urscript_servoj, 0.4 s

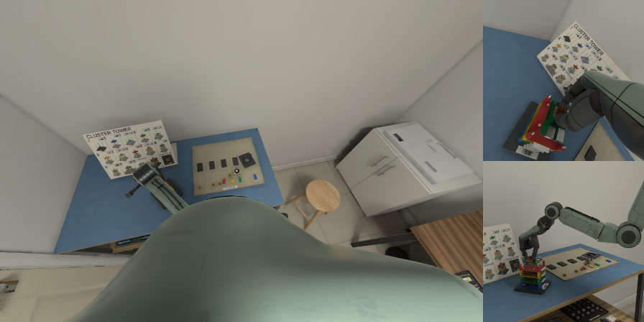R joints -38 13 98 -4 -74 6, 542 366 167, 2 1 -100, 85 53 2, 6, tips 18 37 149, 22 70 150, 8 54 75, -14 52 67. Torso joints 826. Base. Camera 97 -14 941, 52 -11 -85, -20 -98 0
servoj([-0.6606, 0.2315, 1.7178, -0.0687, -1.2875, 0.0998])
rq_move(242)
set_thumb([0.018, 0.037, 0.149])
set_index([0.022, 0.070, 0.150])
set_middle([0.008, 0.054, 0.075])
set_ring([-0.014, 0.052, 0.067])
set_torso([0.826])
set_base([0.000, 0.000, 0.0000])

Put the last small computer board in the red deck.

servoj([-0.6640, 0.2100, 1.6516, -0.0817, -1.1934, 0.1289])
rq_move(255)
set_thumb([0.021, 0.054, 0.144])
set_index([0.024, 0.054, 0.144])
set_base([0.000, 0.000, -0.0004])
